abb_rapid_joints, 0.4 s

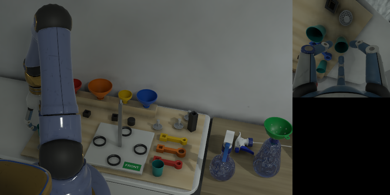R joints -21 41 15 109 -18 32 -42, 435 241 69, 1 1 -100, 1 100 1, 50, tips 0 -34 147, 28 16 146, -28 16 146. Torso joints 588. Base. Camera -650 -339 1140, 77 15 -62, 23 -97 5
MoveAbsJ [-21.1,40.6,14.6,108.7,-17.6,32.5,-42.4], vmax, fine, tool0;
g_MoveTo 50.0;
Set_thumb [0.0,-33.5,146.5];
Set_index [28.4,16.3,146.4];
Set_middle [-28.4,16.3,146.4];
Set_torso [588.3];
Set_base [0.0,0.0,0.0];

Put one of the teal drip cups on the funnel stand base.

MoveAbsJ [-21.9,42.9,13.6,108.4,-18.4,30.2,-41.7], vmax, fine, tool0;
g_MoveTo 50.3;
Set_thumb [0.0,-33.8,146.5];
Set_index [28.8,16.4,146.4];
Set_middle [-28.8,16.4,146.4];
